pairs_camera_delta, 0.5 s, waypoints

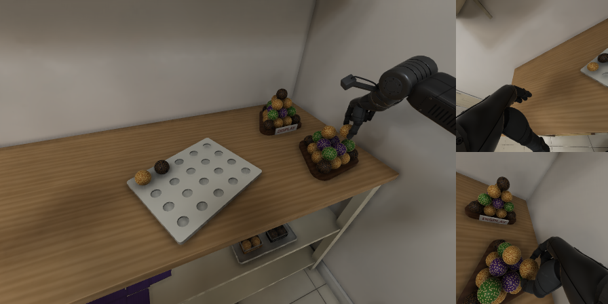R 381 -70 612, -4 78 63, 24 -61 76, 26, tips 15 17 124, 16 71 125, 7 45 63, -10 42 56, -22 42 51. L -346 93 201, -3 77 63, 68 48 -55, 96, tips 15 12 123, 21 -106 124, 4 -106 125, -13 -107 122, -28 -104 102. Base. Head -15 33. Camera 451, 3 -77 -63

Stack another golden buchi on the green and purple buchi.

R: position x=+1 y=+11 z=+9 rotation rx=+0.3 ry=+1.3 rz=+0.7 grip=-15 thumb thumb_x=+1 thumb_y=+8 thumb_z=-1 index index_x=+1 index_y=-8 index_z=-1 middle middle_x=+0 middle_y=+0 middle_z=+0 ring ring_x=+0 ring_y=+0 ring_z=+1 little little_x=+1 little_y=+0 little_z=+0 | L: position x=+0 y=+0 z=+0 rotation rx=+0.0 ry=+0.0 rz=+0.0 | base forward=+0 left=+0 turn_left=+0.0 | head pan=-0.1 tilt=+0.0
